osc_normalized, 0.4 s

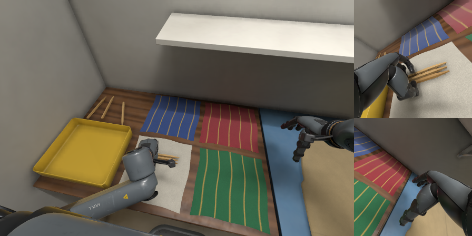R 461 -294 187, 0 0 -100, 100 -1 0, 96, tips 17 -13 122, 29 106 123, 6 107 125, -18 107 121. L 389 162 31, 1 -3 -100, -96 -29 0, 10, tips 17 -28 108, 26 -65 109, 6 -44 75, -13 -40 66. Base. Head 11 50. Camera 125 15 628, 62 13 -77, 20 -98 0

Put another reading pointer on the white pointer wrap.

[0.000, 0.000, 0.000, 0.000, 0.000, 0.000, -1.00, 0.000, 0.000, 0.000, 0.000, 0.000, 0.000, 0.000, 0.000, 0.000, 0.000, 0.000, 0.000, 0.238, 0.099, 0.116, -0.002, -0.001, 0.212, 0.78, 0.000, 0.000, 0.000, 0.000, 0.000, 0.000, 0.000, 0.000, 0.000, 0.000, 0.000, 0.000, 0.000, 0.000, 0.000, 0.000, 0.000]
